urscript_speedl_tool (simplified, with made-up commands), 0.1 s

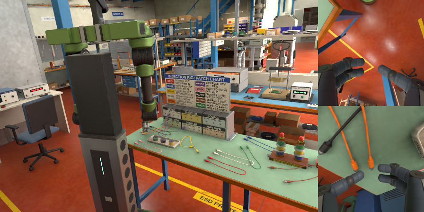R -198 801 1703, -26 96 -9, 29 0 -96, 26, tips 0 -22 130, 12 21 131, -12 21 131. L -521 727 1712, -4 96 27, -99 0 -11, 26, tips 0 22 129, 12 -21 131, -12 -21 131. Base. Camera 838, -3 33 94, 100 9 0

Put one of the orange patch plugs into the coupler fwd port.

right: speedl(in_tool([0.018, 0.003, 0.056, 0.00, 0.00, 0.00]), a=5)
right: rq_move(200)
right: set_thumb([0.000, 0.000, 0.000])
right: set_index([0.000, 0.000, 0.000])
right: set_middle([0.000, 0.000, 0.000])
left: speedl(in_tool([0.000, 0.000, 0.000, 0.00, 0.00, 0.00]), a=5)
left: rq_move(202)
left: set_thumb([0.000, 0.000, 0.000])
left: set_index([0.000, 0.000, 0.000])
left: set_middle([0.000, 0.000, 0.000])
set_base([0.000, 0.000, 0.00])
